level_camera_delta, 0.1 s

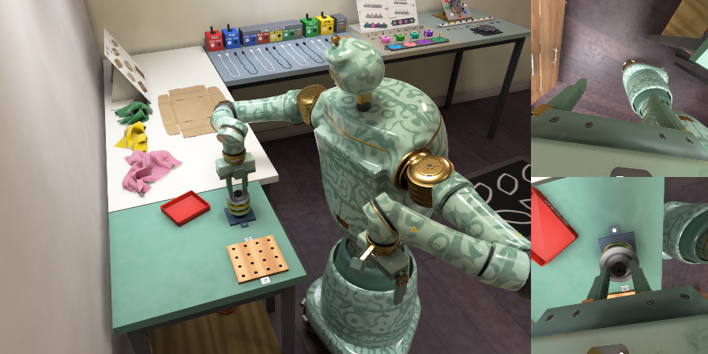R -117 827 1061, 0 100 0, 94 0 33, 35. L 232 789 662, 7 100 4, -50 0 87, 110. Base. Camera 924, -2 59 81, 100 4 0

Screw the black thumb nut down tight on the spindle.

R500499500500502500488
